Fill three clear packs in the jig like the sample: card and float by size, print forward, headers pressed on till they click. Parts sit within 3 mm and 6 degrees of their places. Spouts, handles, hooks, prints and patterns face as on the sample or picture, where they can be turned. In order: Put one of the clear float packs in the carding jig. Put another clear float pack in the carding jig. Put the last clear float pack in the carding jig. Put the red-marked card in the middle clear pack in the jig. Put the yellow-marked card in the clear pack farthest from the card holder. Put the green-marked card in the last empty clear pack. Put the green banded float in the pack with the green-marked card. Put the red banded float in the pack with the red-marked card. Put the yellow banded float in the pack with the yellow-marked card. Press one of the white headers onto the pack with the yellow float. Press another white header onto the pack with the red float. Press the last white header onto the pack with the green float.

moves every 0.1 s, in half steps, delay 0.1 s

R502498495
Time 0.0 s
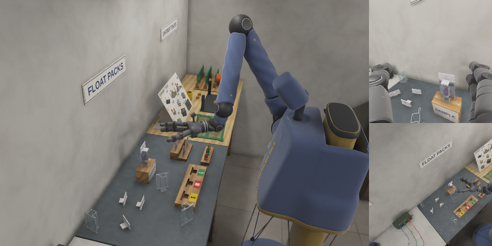C530 R484702576403507475477520595152t500408677i515590678m485590678e573585647

R502496495
R505492496e497498508
R504484494e496488501
R503476492e493484505
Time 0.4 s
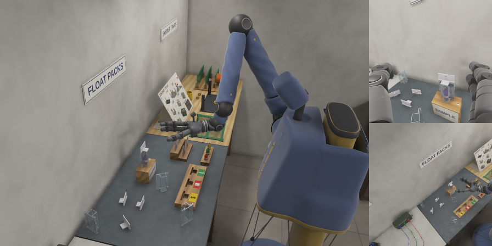C530 R484701576404507475477520595152t500408677i515590678m485590678e574585648

R502472495e494480511
R503466497e494474513
R503460497e494468513
R504454494e496464512
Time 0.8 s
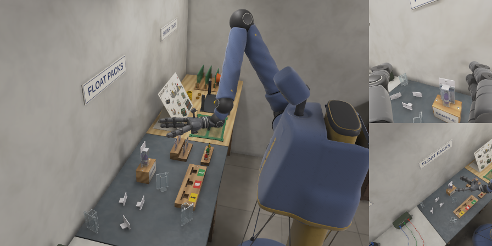C530 R484695576403507475477520595152t500408677i515590678m485590678e574579647

R504448494e500460517
R504444494e504460520
R502448495e499462520
R502452495e496464517
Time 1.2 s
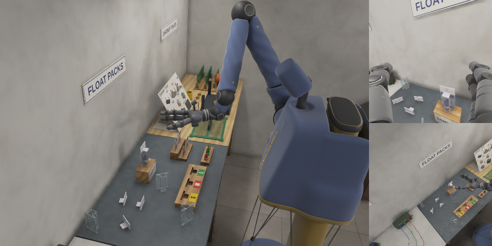C530 R484684576403507475477520595152t500408677i515590678m485590678e575569648

R502456495e493464514
R504458494e492464512
R504456494e494464511
R504454494e495464515
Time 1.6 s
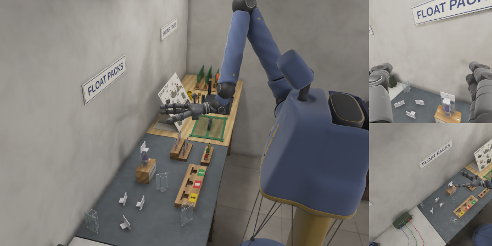C530 R484675576404507475477520595152t500408677i515590678m485590678e575560648

R502454495e495464515
R503456497e492464512
R502456495e492464512
R504452494e495462515
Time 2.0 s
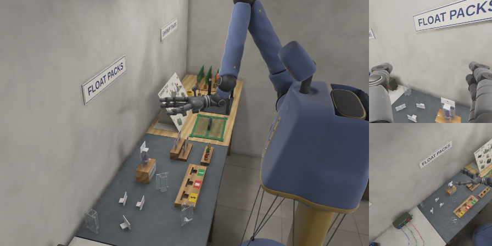C530 R484665576404507475477520595152t500408677i515590678m485590678e575548648

R504454494e494462513
R504454494e494464513
R502454495e494466513
R502454495e494464513
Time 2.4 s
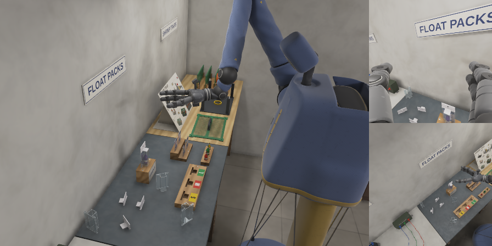C530 R484656576404507475477520595152t500408677i515590678m485590678e575541648

R504454494e495464515
R504456494e495466515
R504456494e495466515
R504458494e493466514
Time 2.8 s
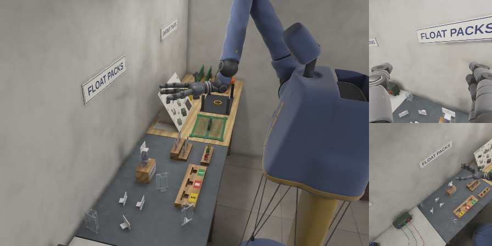C530 R484647576404507475477520595152t500408677i515590678m485590678e575532648

R504458494e492466512
R502454495e493464516
R502452495e496462517
R504452494e495462515
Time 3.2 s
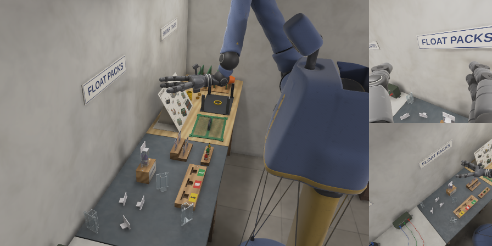C530 R484638576404507475477520595152t500408677i515590678m485590678e575523648

R504456494e492464512
R504456494e490466513
R504452494e494464517
R504454494e495464515
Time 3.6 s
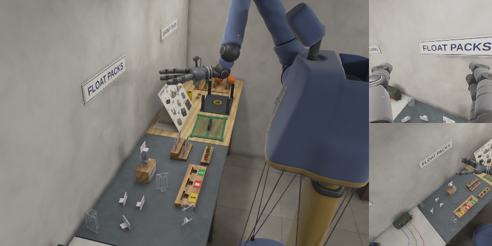C530 R484628576404507475477520595152t500408677i515590678m485590678e575512648

R504452494e495462515
R503454492e493464516
R503454492e493464516
R504454494e493464516
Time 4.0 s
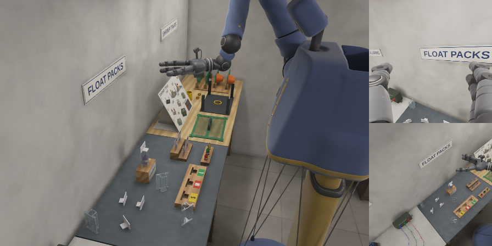C530 R484619576404507475477520595152t500408677i515590678m485590678e575504648

R504452494e493462516
R504452494e493464516
R504454494e493464514
R504460494e488464509
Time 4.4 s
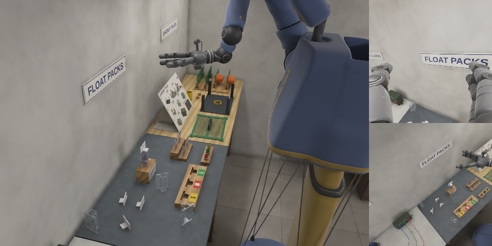C530 R484610576404507475477520595152t500408677i515590678m485590678e575495648

R504466494e483468505
R503474492e484478509
R503480492e493488514
R504486494e498496516
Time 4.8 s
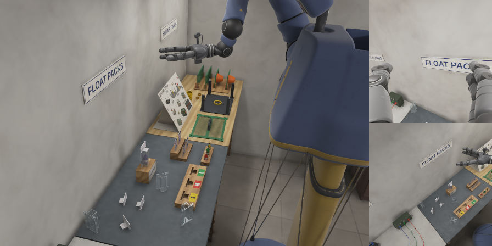C530 R484604576404507475477520595152t500408677i515590678m485590678e573487646

Re498502516
hold
hold
R503496492
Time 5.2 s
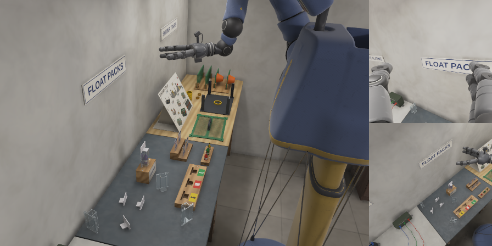C530 R484603576404507475477520595152t500408677i515590678m485590678e573485646

hold
hold
B499506500
B498515500
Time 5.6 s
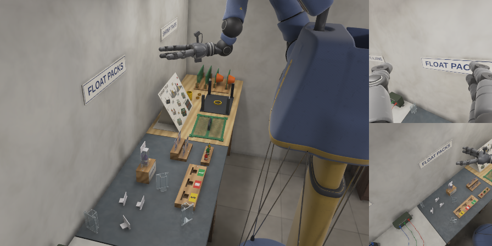C530 R484602576404507475476520595152t500408677i515590678m485590678e573485647

B496526500
B495537500
B494546500
B492554500
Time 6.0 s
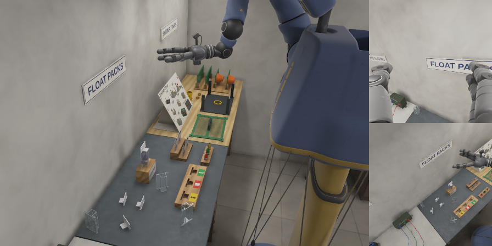C530 R482602564404507474476520595152t500408677i515590678m485590678e572485634

B491561500
B491565500
B491568501
B490570501
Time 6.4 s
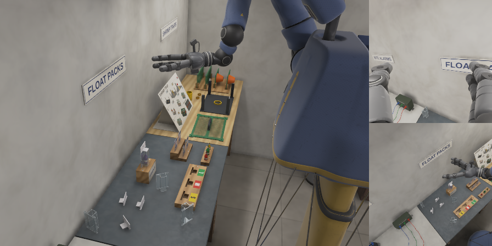C530 R478602534404507475476520595152t500408677i515590678m485590678e568485604

B490568500
B491563500
B492559501
B493552501
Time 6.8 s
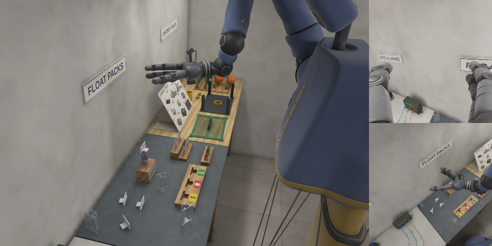C530 R475602509404507475476519595152t500408677i515590678m485590678e565485583

B494545500
B495534500
B496524500
B498512500
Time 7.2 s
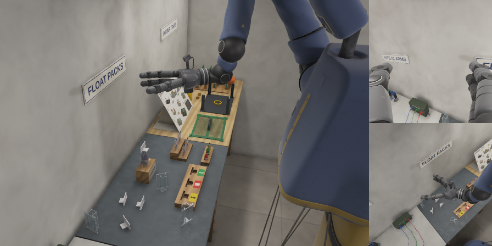C530 R472602491404507475476519595152t500408677i515590678m485590678e562485565

hold
hold
hold
hold
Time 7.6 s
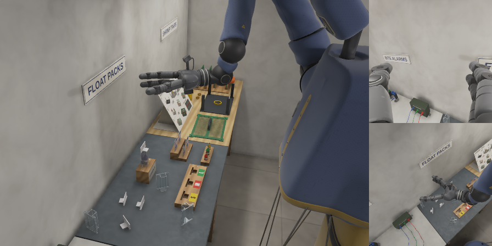C530 R473602491404507475476520595152t500408677i515590678m485590678e562486562

hold
hold
hold
hold
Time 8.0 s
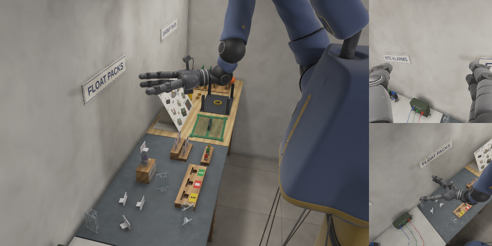C530 R472602490404507474476520595152t500408677i515590678m485590678e562485561

hold
R499510496501502497500t500505500i500495500m500495500e479520528
R490524491503502492500t500512500i500488500m500488500e459540544
R475550491506504487500e435564563
